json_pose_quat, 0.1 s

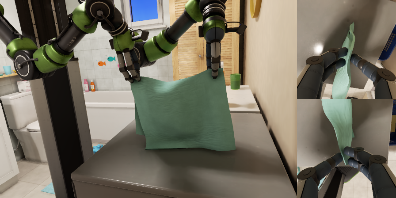R 491 226 1097, 6 19 -98, 72 -68 -9, 3, tips 0 -14 145, 12 4 146, -12 9 145. L 638 417 1099, -1 0 -100, 79 -61 0, 4, tips 0 15 145, 12 -5 146, -12 -8 146. Camera 1120 -11 1191, -89 39 -25, 42 90 -9
{"right": {"position": [0.491, 0.226, 1.097], "rotation": [0.075, -0.915, -0.391, -0.063], "gripper": 0.003, "thumb": [0.000, -0.014, 0.145], "index": [0.012, 0.004, 0.146], "middle": [-0.012, 0.009, 0.145]}, "left": {"position": [0.638, 0.417, 1.099], "rotation": [0.001, -0.897, -0.442, 0.003], "gripper": 0.004, "thumb": [0.000, 0.015, 0.145], "index": [0.012, -0.005, 0.146], "middle": [-0.012, -0.008, 0.146]}}

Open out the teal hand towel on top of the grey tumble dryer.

{"right": {"position": [0.514, 0.196, 1.113], "rotation": [0.075, -0.927, -0.359, -0.075], "gripper": 0.000, "thumb": [0.000, -0.009, 0.143], "index": [0.012, -0.001, 0.144], "middle": [-0.012, 0.006, 0.144]}, "left": {"position": [0.667, 0.384, 1.114], "rotation": [-0.002, -0.903, -0.431, 0.001], "gripper": 0.000, "thumb": [0.000, 0.008, 0.143], "index": [0.012, 0.000, 0.144], "middle": [-0.012, -0.004, 0.145]}}
